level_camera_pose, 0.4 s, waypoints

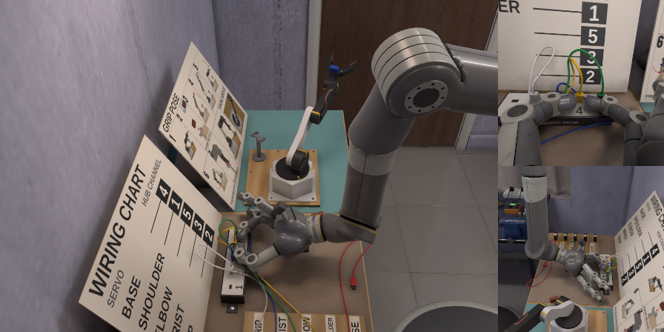R -68 843 685, -93 34 13, 13 -2 99, 11, tips 0 -18 158, 30 116 163, 0 16 160, -30 117 163. Camera 888, -3 66 75, 100 5 0
R483711421407534513513498599011t500500500i500500500m500500500r500500500

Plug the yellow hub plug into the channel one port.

R484709421407534513513498599020t500494500i500508494m500503500r500509493
